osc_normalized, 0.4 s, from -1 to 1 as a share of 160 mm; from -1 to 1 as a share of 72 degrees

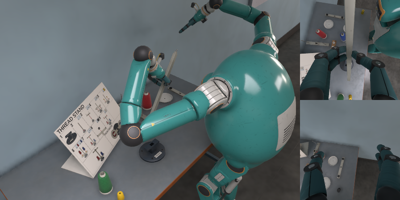R 537 -290 433, 69 14 -70, 20 -98 0, 126, tips 0 -75 146, 12 74 147, -12 74 147. L 280 220 400, 5 -53 -85, -100 -10 0, 8, tips 0 11 143, 12 -14 145, -12 -14 146. Base. Camera -401 975 1088, 57 -55 -61, -73 -69 -5

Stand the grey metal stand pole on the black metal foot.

[0.000, 0.000, 0.000, 0.000, 0.000, 0.000, -1.00, 0.000, 0.000, 0.000, 0.000, 0.000, 0.000, 0.000, 0.000, 0.000, 0.037, 0.467, -0.069, -0.256, -0.018, -0.027, 1.00, 0.000, 0.000, 0.000, 0.000, 0.000, 0.000, 0.000, 0.008, -0.001, 0.000, 0.000, 0.000]
